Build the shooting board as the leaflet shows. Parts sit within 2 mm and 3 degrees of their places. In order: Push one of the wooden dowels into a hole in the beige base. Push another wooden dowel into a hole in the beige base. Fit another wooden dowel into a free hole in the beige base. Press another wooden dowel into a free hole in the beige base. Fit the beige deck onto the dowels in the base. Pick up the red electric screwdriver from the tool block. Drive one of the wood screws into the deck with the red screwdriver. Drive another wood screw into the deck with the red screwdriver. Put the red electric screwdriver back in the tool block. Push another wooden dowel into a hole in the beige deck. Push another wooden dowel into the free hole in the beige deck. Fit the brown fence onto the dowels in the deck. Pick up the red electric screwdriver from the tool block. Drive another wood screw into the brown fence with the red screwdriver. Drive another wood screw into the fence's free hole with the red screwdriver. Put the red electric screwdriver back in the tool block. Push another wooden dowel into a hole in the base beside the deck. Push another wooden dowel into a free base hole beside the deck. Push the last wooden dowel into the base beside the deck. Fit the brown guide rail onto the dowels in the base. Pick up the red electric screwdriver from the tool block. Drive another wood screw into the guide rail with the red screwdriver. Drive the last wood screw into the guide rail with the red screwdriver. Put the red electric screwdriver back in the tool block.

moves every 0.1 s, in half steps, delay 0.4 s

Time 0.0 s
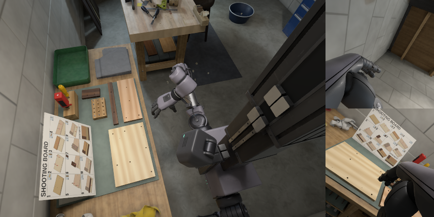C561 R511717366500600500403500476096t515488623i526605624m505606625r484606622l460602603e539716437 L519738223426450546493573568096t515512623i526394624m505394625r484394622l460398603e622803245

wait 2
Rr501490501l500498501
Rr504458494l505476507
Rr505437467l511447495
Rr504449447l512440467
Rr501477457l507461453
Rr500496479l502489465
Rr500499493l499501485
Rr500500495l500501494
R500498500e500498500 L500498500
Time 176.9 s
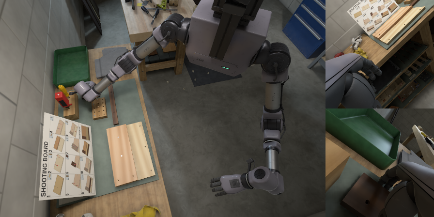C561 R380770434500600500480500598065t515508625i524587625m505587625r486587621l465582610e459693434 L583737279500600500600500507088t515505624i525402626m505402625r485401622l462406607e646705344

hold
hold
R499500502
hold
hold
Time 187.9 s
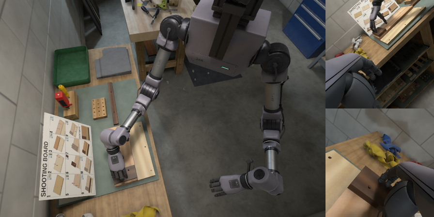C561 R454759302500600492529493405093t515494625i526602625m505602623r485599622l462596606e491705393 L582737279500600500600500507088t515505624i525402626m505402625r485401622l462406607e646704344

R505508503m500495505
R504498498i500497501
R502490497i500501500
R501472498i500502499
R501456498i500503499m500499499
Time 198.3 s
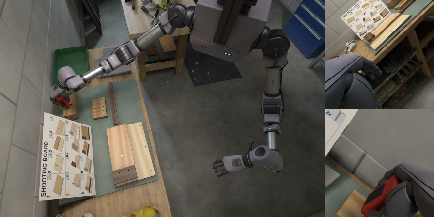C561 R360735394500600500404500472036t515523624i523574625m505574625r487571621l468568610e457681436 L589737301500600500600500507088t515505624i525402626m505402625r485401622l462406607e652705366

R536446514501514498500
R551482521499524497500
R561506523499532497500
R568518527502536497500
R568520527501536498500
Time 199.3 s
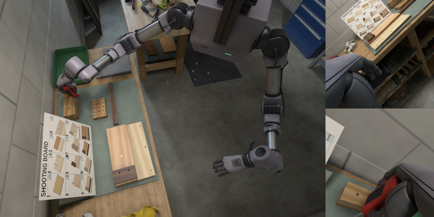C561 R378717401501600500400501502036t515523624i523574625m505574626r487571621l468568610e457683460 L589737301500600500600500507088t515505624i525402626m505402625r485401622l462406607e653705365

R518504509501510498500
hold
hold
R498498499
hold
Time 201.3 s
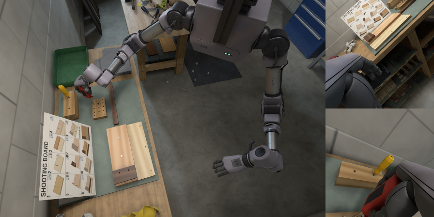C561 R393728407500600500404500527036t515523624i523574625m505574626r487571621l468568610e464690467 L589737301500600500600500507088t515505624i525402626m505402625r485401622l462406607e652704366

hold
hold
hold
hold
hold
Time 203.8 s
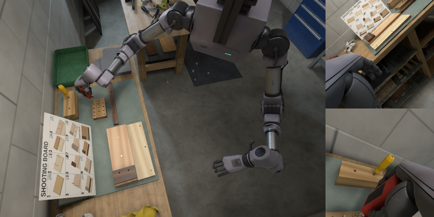C561 R393728407500600500404500527036t515523624i523574625m505574625r487571621l468568610e464690467 L589737301500600500600500507088t515505624i525402626m505402625r485401622l462406607e652705366

R506438483
R516436468500498500500
R522458459500486500500
R522482455500474500500
R532496440501468498500
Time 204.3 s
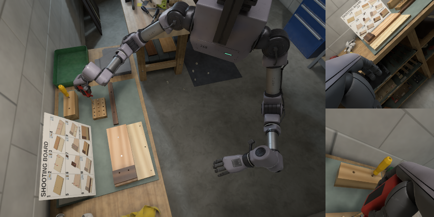C561 R393723406501600500404501528036t515523624i523574625m505574626r487571621l468568610e462687468 L589737301500600500600500507088t515505624i525402626m505402625r485401622l462406607e653705366

R539496421500464500500
R545496412498464499500
R546496411500464500500
R545496412500464500500
R546496411500464500500
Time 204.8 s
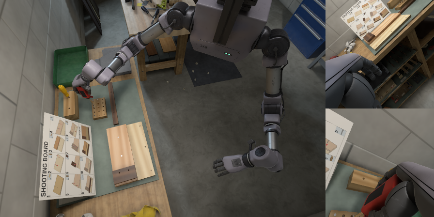C561 R399715395501600501401501512036t515523624i523574625m505574626r487571621l468568610e464691459 L589737301500600500600500507088t515505624i525402626m505402625r485401622l462406607e652705366

R545496412500466500500
R545496412498466499500
R545496412498464499500
R545496412500464500500
R546496411499464502500
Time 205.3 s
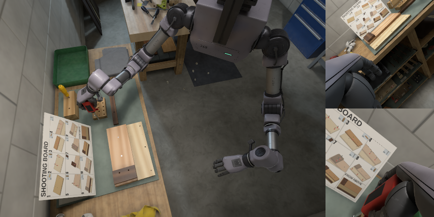C561 R411714371501600501403501478036t515523624i523574625m505574626r487571621l468568610e475700439 L589737301500600500600500507088t515505624i525402626m505402625r485401622l462406607e652705366

R546494411499464502500
R547494413498464499500
R545494412498466499500
R544496414500466500500
R546496411500464500500
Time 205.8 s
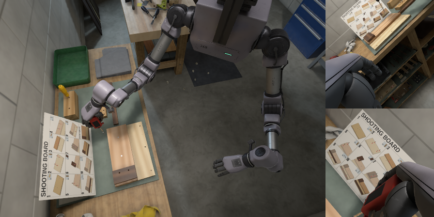C561 R423713347500600501415501447036t515523624i523574625m505574626r487571621l468568610e486701419 L589737301500600500600500507088t515505624i525402626m505402625r485401622l462406607e652705366

R545496412498464499500
R545496415498466499500
R547494413500466500500
R542494417499466502500
R536494430497472501500
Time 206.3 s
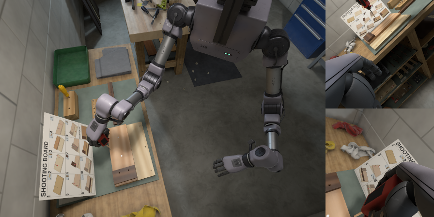C561 R436713323500600502437502422036t515523624i523574625m505574626r487571621l468568610e494695402 L589737301500600500600500507088t515505624i525402626m505402625r485401622l462406607e652705366

R530496443498478499500
R521498461500484500500
R513496473500490500500
R505498489
R500498496497498501500
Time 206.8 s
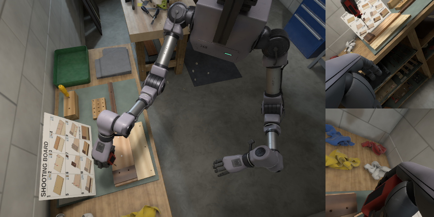C561 R447712301500600502464501407036t515523624i523574625m505574626r487571621l468568610e498684388 L589737301500600500600500507088t515505624i525402626m505402625r485401622l462406607e652705366

R500498500
hold
hold
hold
R500508500
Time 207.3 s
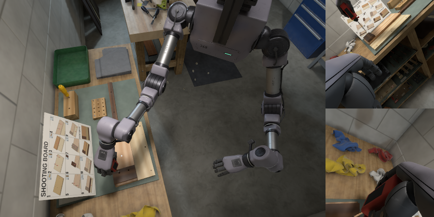C561 R451712295500600501472501404036t515523624i523574625m505574626r487571621l468568610e499679384 L589737301500600500600500507088t515505624i525402626m505402625r485401622l462406607e652705366

R498516499
R500516500
R500510500
R500508500
R498508499
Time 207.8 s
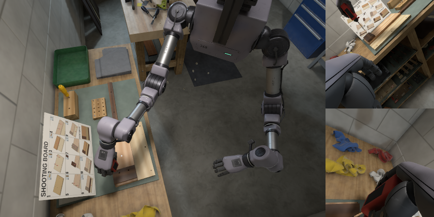C561 R451713295500600501472501404036t515523624i523574625m505574626r487571621l468568610e499680385 L589737301500600500600500507088t515505624i525402626m505402625r485401622l462406607e652705366

R498508499
R500506500
hold
hold
hold
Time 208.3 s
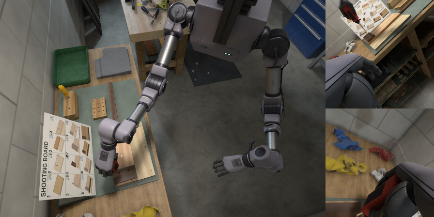C561 R451717295500600501473501404036t515523624i523574625m505574626r487571621l468568610e499680385 L589737301500600500600500507088t515505624i525402626m505402625r485401622l462406607e652705366

R500506500
R500512500
R500516500
R500516500
R502518504
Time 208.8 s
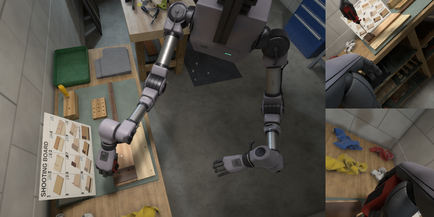C561 R451717295500600501472501404036t515523624i523574625m505574626r487571621l468568610e499681385 L589737301500600500600500507088t515505624i525402626m505402625r485401622l462406607e652705366

R503518507t503532489m500486495r500495499
R505522508503500499500
R505526510
R505528510
hold
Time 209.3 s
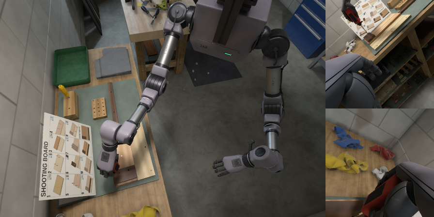C561 R451721295499600500472500404036t515523624i523573625m505574625r487571621l468568610e499682386 L589737301500600500600500507088t515505624i525402626m505402625r485401622l462406607e653704366

Rt504535487i498479494m500488497
R503528509
R503530509
hold
hold
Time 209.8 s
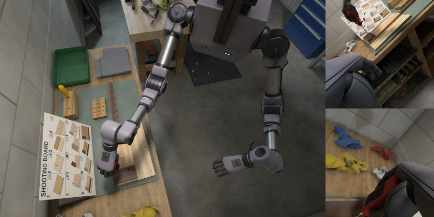C561 R451721295499600500473500404036t514523624i523573625m505574625r487571621l468568610e500683386 L589737301500600500600500507088t515505624i525402626m505402625r485401622l462406607e652704366

R505528510
R505528510
R503528509
R503528509
R503528509
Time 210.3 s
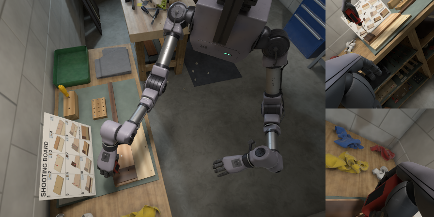C561 R451722295499600500473500404036t514523624i523573625m505574625r487572621l468568610e500683386 L589737301500600500600500507088t515505624i525402626m505402625r485401622l462406607e652705366

R503528509
R503528509
hold
R503528509
R503530509
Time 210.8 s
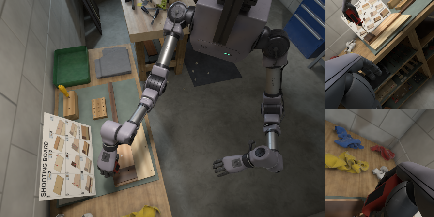C561 R451722295499600500473500404036t513523624i523573625m505574625r487572622l468568610e500683386 L589737301500600500600500507088t515505624i525402626m505402625r485401622l462406607e652705366

hold
hold
R504530512
hold
hold
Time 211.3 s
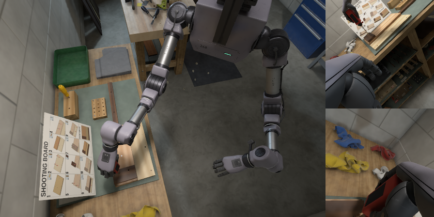C561 R451723295499600500473500404036t513523623i523573625m505574626r487572622l468568610e500683386 L589737301500600500600500507088t515505624i525402626m505402625r485401622l462406607e652705366

hold
R503530509
hold
R502530511
R504530512
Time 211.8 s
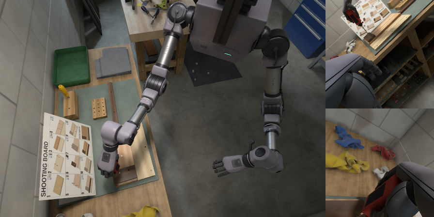C561 R451723295499600500473500404036t512523623i523573625m505574626r487572622l468568610e500683387 L589737301500600500600500507088t515505624i525402626m505402625r485401622l462406607e652705366

hold
R505530510
R502532511
hold
R504532512r500495499
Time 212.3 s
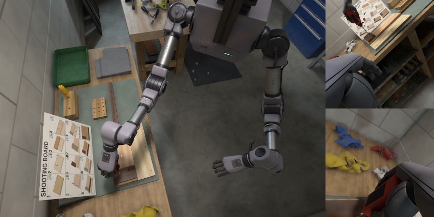C561 R451723295499600500473500404036t512523623i523573625m505575626r487573622l468568610e500683387 L589737301500600500600500507088t515505624i525402626m505402625r485401622l462406607e652705366

hold
hold
hold
hold
hold
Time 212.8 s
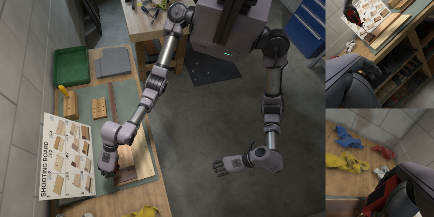C561 R451724295500600500473500404036t511523623i523573625m505575626r487573622l468568610e500683387 L589737301500600500600500507088t515505624i525402626m505402625r485401622l462406607e652705366

hold
hold
hold
Rr500495499
hold
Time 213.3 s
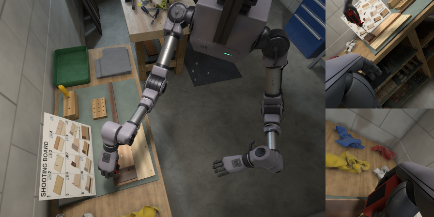C561 R451724295500600500474500404036t510523623i523573625m505575626r487574622l468568610e500683387 L589737301500600500600500507088t515505624i525402626m505402625r485401622l462406607e652705366

hold
hold
hold
hold
hold
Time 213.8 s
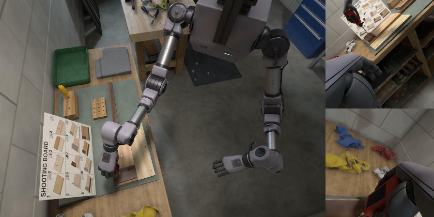C561 R451724295500600500474499403036t508524623i523572625m505576626r487575622l468568610e500683387 L589737301500600500600500507088t515505624i525402626m505402625r485401622l462406607e652705366

hold
hold
hold
hold
hold
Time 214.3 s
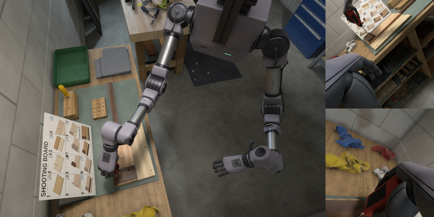C561 R451724295499600500474499403036t508524623i523572625m505576626r487575622l468568610e500683387 L589737301500600500600500507088t515505624i525402626m505402625r485401622l462406607e652705366

hold
hold
hold
hold
hold
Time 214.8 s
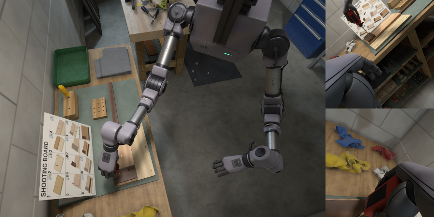C561 R451724295499600500474499403035t508524623i523572625m505576626r487575622l468568610e500683387 L589737301500600500600500507088t515505624i525402626m505402625r485401622l462406607e652705366

hold
hold
hold
hold
hold
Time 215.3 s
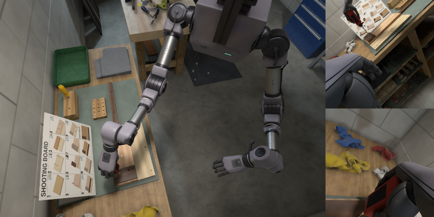C561 R451724295499600500474499403035t508524623i523572625m505576626r487575622l468568610e500683387 L589737301500600500600500507088t515505624i525402626m505402625r485401622l462406607e652705366

R502520508
R500512504
R499508502
R497502501
R499494502t508533488r500495499
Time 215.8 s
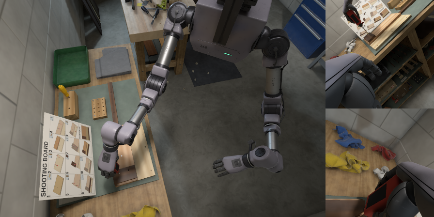C561 R451724295499600500474499403035t508524623i523572625m505576626r487576622l468568610e500683387 L589737301500600500600500507088t515505624i525402626m505402625r485401622l462406607e652705366

R499484502
R500468500
R497456505
R483458527500498500500
R468472553500496500500
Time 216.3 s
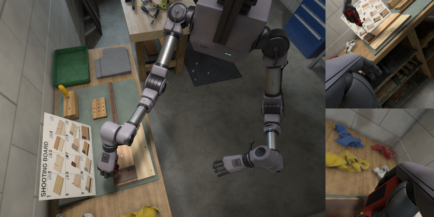C561 R450723295500600501473501404036t510523623i523573625m505576626r487575622l468568610e499681386 L589737301500600500600500507088t515505624i525402626m505402625r485401622l462406607e653705365

R457488574500494500500t505534488
R451500583500492500500
R450506589501492498500
R450508589501494498500
R449506586500494500500
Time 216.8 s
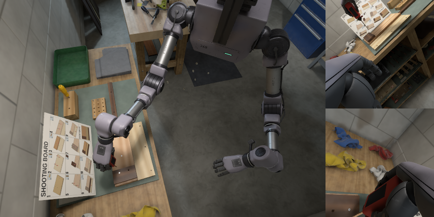C561 R446715303499600501474501403036t510523623i523573625m505575626r487574622l468568610e497684389 L589737301500600500600500507088t515505624i525402626m505402625r485401622l462406607e653704365

R447508589500492500500
R449506586500492500500
R451506587500492500500
R448506591503494499500
R447506589503494499500t505533488
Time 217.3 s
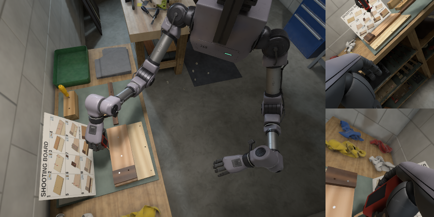C561 R433717327500600501481501402036t509523623i523573625m505575626r487575622l468568610e484694408 L589737301500600500600500507088t515505624i525402626m505402625r485401622l462406607e653704365

R449506586500492500500
R450506584498492499500
R451506587500494500500
R448506588500494500500
R450508589500492500500
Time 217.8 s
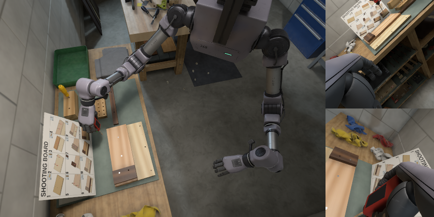C561 R419719350499600502488502401036t508524623i523573625m505576626r487575622l468568610e469694432 L589737301500600500600500507088t515505624i525402626m505402625r485401622l462406607e653704365

R451506583500494500500
R458504573500494500500
R467502555
R477500540500498500500
R485500526500498500500
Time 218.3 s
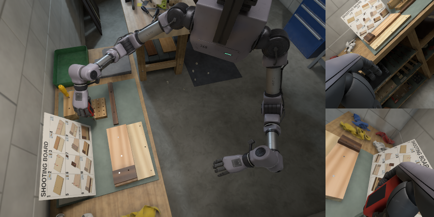C561 R406721374499600502495502400036t508524623i523573625m505576626r487575622l468568610e457683458 L589737301500600500600500507088t515505624i525402626m505402625r485401622l462406607e653705365

R491500513
hold
hold
hold
R504514500499500502500
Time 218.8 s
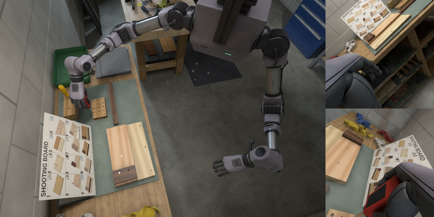C561 R399722386500600501498501400036t508524623i523573625m505576626r487575622l468568610e452672469 L589737301500600500600500507088t515505624i525402626m505402625r485401622l462406607e653705366

R506528502496500502500
R505526503
R502514501497500501500
R502508501
R502508501
R503508502
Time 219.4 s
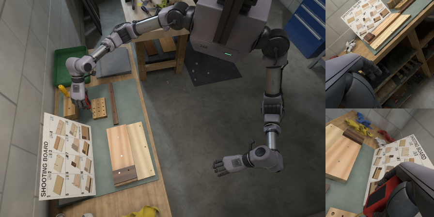C561 R400725386499600500498500400036t508524623i523573625m505576626r487575622l468568610e453673470 L589737301500600500600500507088t515505624i525402626m505402625r485401622l462406607e652705366

R503508502
R503508502
hold
hold
hold
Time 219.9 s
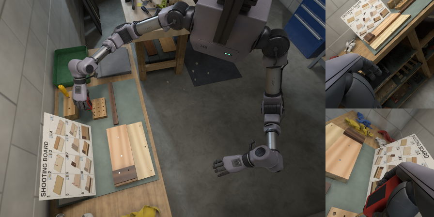C561 R400728386498600499498499400036t508524623i523573625m505576626r487575622l468568610e454674471 L589737301500600500600500507088t515505624i525402626m505402625r485401622l462406607e652705366

hold
hold
R499502502
R497494501
R497476501
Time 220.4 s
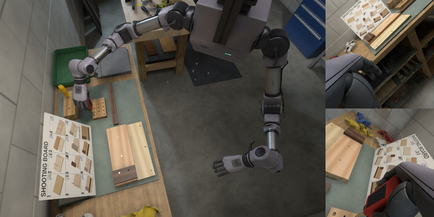C561 R400728386498600499498498400036t508524623i523573625m505576626r487575622l468568610e454674471 L589737301500600500600500507088t515505624i525402626m505402625r485401622l462406607e652705366

R500452496
R511436483
R526436464
R544458440
R557480420
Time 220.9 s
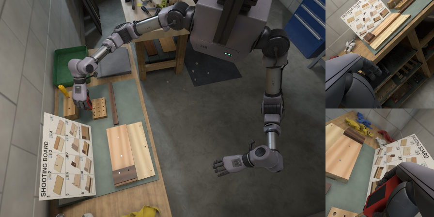C561 R400727387499600499498499400036t508524623i523573625m505576626r487575622l468568610e453673471 L589737301500600500600500507088t515505624i525402626m505402625r485401622l462406607e653705366

R564494413
R562494412
R562496412
R564496413
R565496411
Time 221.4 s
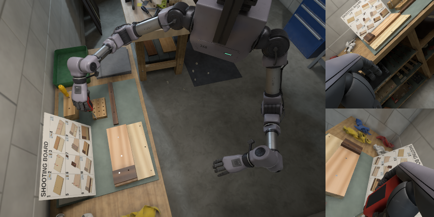C561 R409715375499600499498499400036t508524623i523572625m505576626r487575622l468568610e454677465 L589737301500600500600500507088t515505624i525402626m505402625r485401622l462406607e652705366

R564494413
R563494414
R563496414
R565496411
R565494411
